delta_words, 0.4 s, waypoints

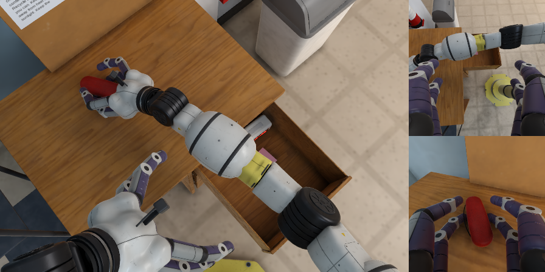R -348 1116 498, -76 50 42, 49 0 87, 73, tips 29 -49 235, 29 49 234, -29 42 240, -29 -43 240. L -44 771 59, 48 81 34, 60 -1 -80, 202, tips 29 117 235, 29 -117 234, -29 -117 234, -29 117 234. Camera 1396, 0 96 27, 100 0 0

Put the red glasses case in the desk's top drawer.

R up 30 tipnear 1 close 1t500500500i500500500m500490498r500510498 L right 0
